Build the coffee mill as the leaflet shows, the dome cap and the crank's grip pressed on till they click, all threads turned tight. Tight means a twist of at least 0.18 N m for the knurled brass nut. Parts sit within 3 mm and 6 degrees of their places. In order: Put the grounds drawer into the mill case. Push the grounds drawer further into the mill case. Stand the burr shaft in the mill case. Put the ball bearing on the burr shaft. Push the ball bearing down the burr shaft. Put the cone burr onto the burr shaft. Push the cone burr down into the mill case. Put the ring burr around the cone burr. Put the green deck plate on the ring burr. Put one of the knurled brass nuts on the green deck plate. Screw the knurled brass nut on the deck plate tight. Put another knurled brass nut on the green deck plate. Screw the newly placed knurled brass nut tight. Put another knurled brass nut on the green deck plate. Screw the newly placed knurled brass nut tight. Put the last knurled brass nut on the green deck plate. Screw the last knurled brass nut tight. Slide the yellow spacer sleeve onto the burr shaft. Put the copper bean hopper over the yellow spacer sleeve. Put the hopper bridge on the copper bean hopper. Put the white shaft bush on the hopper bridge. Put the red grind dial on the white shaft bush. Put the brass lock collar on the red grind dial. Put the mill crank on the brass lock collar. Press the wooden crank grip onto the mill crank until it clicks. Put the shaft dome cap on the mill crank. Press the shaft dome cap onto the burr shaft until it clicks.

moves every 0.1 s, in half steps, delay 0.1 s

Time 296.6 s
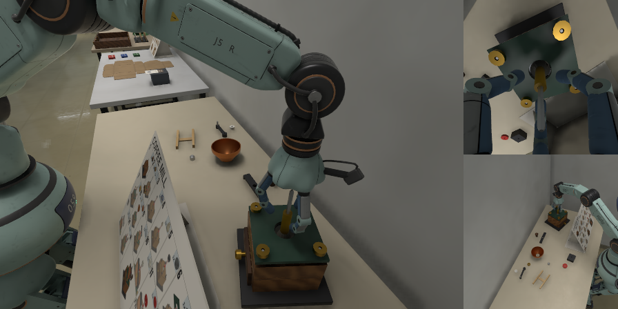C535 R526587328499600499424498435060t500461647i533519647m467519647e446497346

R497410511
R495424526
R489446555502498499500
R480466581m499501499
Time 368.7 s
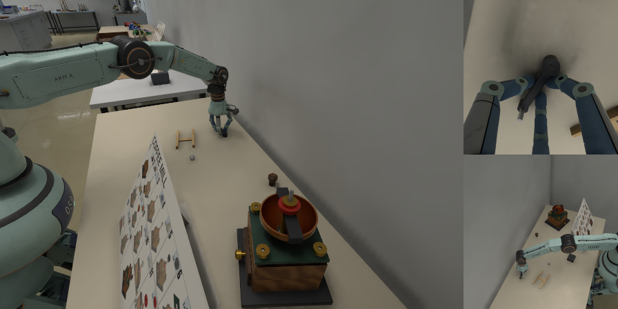C535 R485631485503600503409504459020t500481647i513509647m483510647e429537424

Rm507496497
Rt500507497i496495497m504496498
Rt500506498i497495498m501496499
hold
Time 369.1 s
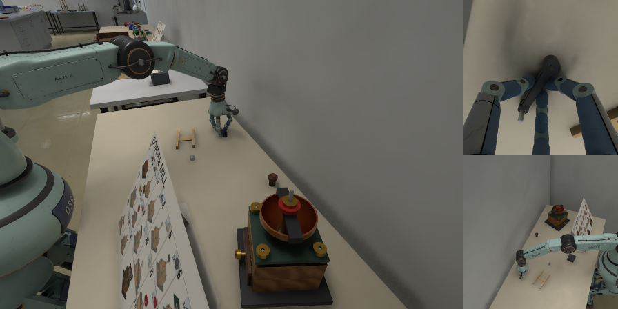C535 R485631485503600503409504459014t500483646i511508645m488509645e429537424

Ri498494498
hold
hold
R500500500
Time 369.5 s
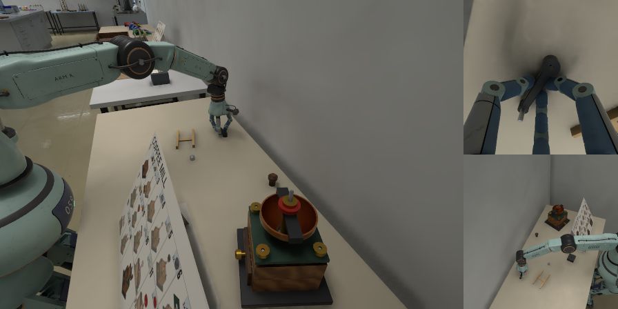C535 R485631485504600503409504459015t500482647i511508645m488509645e429537424

Ri499494498m500495499
hold
hold
hold
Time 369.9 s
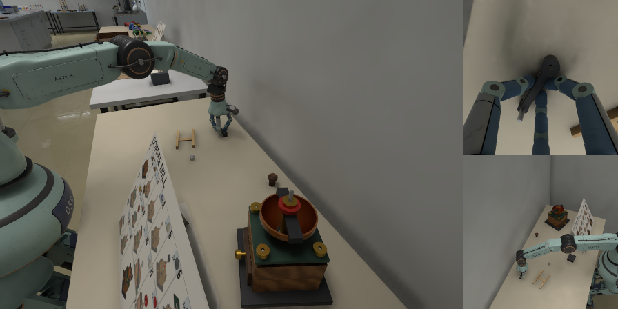C535 R485631485504600503409504459015t500482647i511508645m488508645e429537424

R501478496500504500500
R500454485500510500500t500507497i499494499m499496500
R502434462500522500500
R503426437501534502500
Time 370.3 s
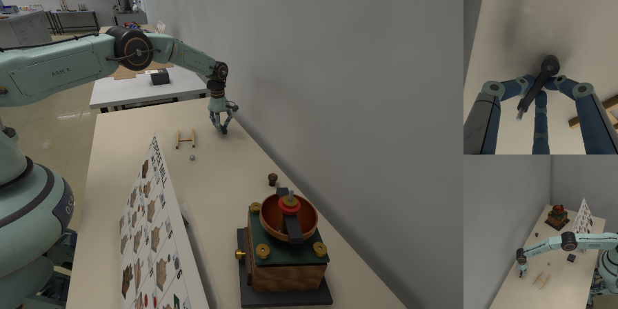C535 R485625483504600503407505464015t500482647i511507645m487508645e429531423

R508426421501542504500
R510432414501548504500
R511438409501552504500
R511442407501556504500
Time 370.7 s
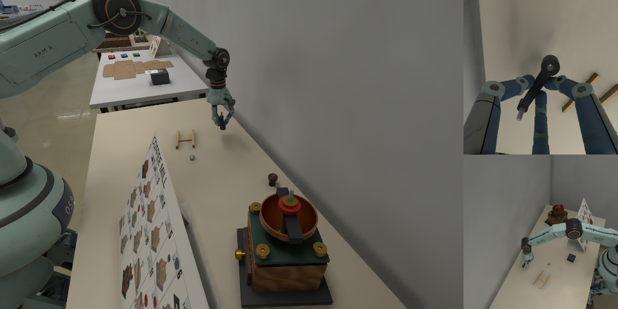C535 R487609465503600503400503496015t500482647i511507646m487508646e429507413

R515444406499560504500
R517446406499562504500
R517448406499564504500
R516450404499568504500
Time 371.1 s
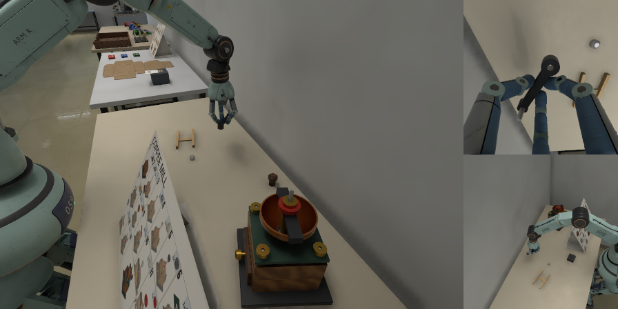C535 R490597445502600503409501541015t500482647i511507646m487508646e428492401

R518450403499570504500
R518452405499570504500
R518454405499572504500
R518456405499574504500
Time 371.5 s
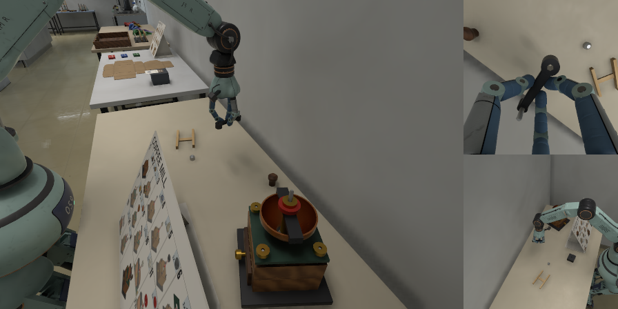C535 R494587424500600502443498582015t500482647i511507646m487508646e427482389

R519458407499572504500
R521460407497572505500
R521462408497570505500
R523462406497572503500
